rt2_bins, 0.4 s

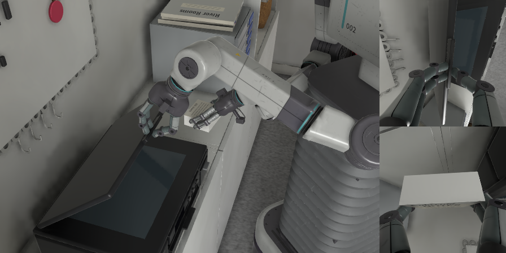R 403 -316 134, 43 -60 -67, 81 58 0, 94, tips 0 -56 146, 12 55 147, -12 55 147. L 677 -91 346, 36 -37 -86, -60 61 -52, 4, tips 0 24 145, 12 3 144, -12 3 144. Camera 946 669 1003, -35 -69 -63, -89 45 0

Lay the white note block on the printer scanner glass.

0 178 174 150 128 128 171 95 128 128 128 128 128 128 128 128 128 128 128 128 128 128 128 255 128 128 128 128 128 128 128 128 128
